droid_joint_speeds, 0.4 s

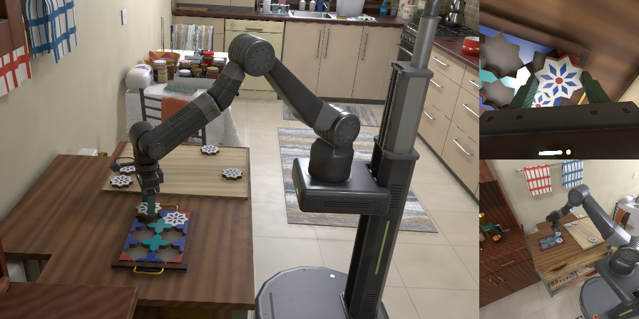R joints -28 60 61 0 60 6, 648 243 53, 0 -1 -100, 38 -92 1, 68. Torso joints 481. Base. Camera 425 1395 787, -3 -90 -44, -100 1 5

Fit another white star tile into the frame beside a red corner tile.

[-0.06, 0.03, -0.04, 0.00, 0.01, 0.07, 0.46, 0.000, 0.000, 0.000, 0.000]
